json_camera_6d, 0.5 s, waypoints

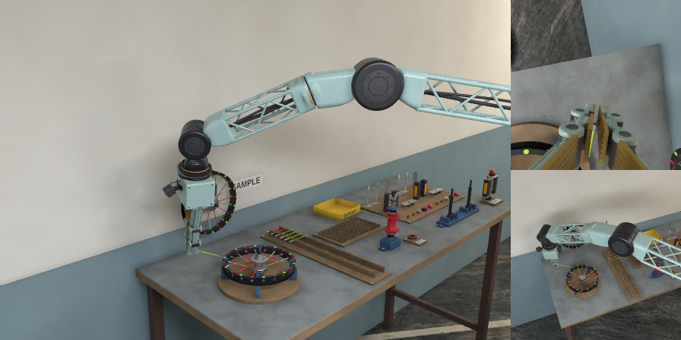R -183 221 1478, -8 89 46, -38 -45 81, 5. Base. Camera 733, 0 -96 -28
{"arm": {"position": [-0.183, 0.221, 1.478], "rotation": [-0.920, 0.106, -0.377, -0.382, -0.451, 0.807], "gripper": 0.005}, "base": [0.000, 0.000, 0.000]}

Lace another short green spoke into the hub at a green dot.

{"arm": {"position": [-0.178, 0.242, 1.389], "rotation": [-0.926, 0.112, -0.361, -0.376, -0.384, 0.844], "gripper": 0.000}, "base": [0.000, 0.000, 0.000]}
